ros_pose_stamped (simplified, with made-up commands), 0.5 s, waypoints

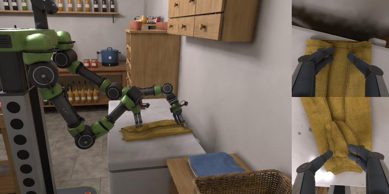R 520 -35 913, 13 7 -99, 9 -99 -6, 35, tips 0 -26 145, 12 26 146, -12 25 146. L 804 1 884, 32 6 -95, 15 -99 -1, 31, tips 0 25 145, 12 -23 146, -12 -23 146. Base. Camera 392 -1189 1484, 14 94 -32, 99 -15 1
right_pose: {position: {x: 0.5199, y: -0.0353, z: 0.9130}, orientation: {x: -0.996, y: -0.042, z: -0.067, w: 0.033}}
right_gripper: {position: 0.0347}
right_thumb: {thumb_x: 0.0000, thumb_y: -0.0264, thumb_z: 0.1453}
right_index: {index_x: 0.0115, index_y: 0.0255, index_z: 0.1464}
right_middle: {middle_x: -0.0115, middle_y: 0.0254, middle_z: 0.1464}
left_pose: {position: {x: 0.8041, y: 0.0013, z: 0.8837}, orientation: {x: -0.983, y: -0.075, z: -0.165, w: 0.017}}
left_gripper: {position: 0.0306}
left_thumb: {thumb_x: 0.0000, thumb_y: 0.0247, thumb_z: 0.1454}
left_index: {index_x: 0.0115, index_y: -0.0230, index_z: 0.1464}
left_middle: {middle_x: -0.0115, middle_y: -0.0231, middle_z: 0.1464}
base: {forward: 0.0000, left: 0.0000, turn_left: 0.000}

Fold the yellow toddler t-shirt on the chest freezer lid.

right_pose: {position: {x: 0.5208, y: -0.0105, z: 0.9269}, orientation: {x: -0.995, y: -0.057, z: -0.084, w: 0.007}}
right_gripper: {position: 0.0348}
right_thumb: {thumb_x: 0.0000, thumb_y: -0.0263, thumb_z: 0.1454}
right_index: {index_x: 0.0115, index_y: 0.0254, index_z: 0.1465}
right_middle: {middle_x: -0.0115, middle_y: 0.0253, middle_z: 0.1464}
left_pose: {position: {x: 0.7838, y: 0.0326, z: 0.9307}, orientation: {x: -0.988, y: -0.079, z: -0.132, w: -0.009}}
left_gripper: {position: 0.0307}
left_thumb: {thumb_x: 0.0000, thumb_y: 0.0248, thumb_z: 0.1454}
left_index: {index_x: 0.0115, index_y: -0.0234, index_z: 0.1464}
left_middle: {middle_x: -0.0115, middle_y: -0.0233, middle_z: 0.1464}
base: {forward: 0.0002, left: 0.0000, turn_left: 0.000}
